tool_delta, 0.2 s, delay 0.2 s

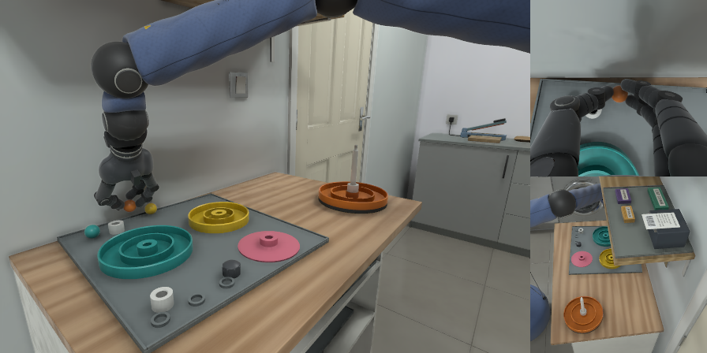R -343 256 705, -32 79 52, 73 -15 67, 16, tips 0 -20 176, 15 13 176, -15 23 179. Base. Camera 1167, 0 27 96, 100 0 0

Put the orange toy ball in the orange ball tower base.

R450537438495498506485t500507498i500500500m500489497 B500500500
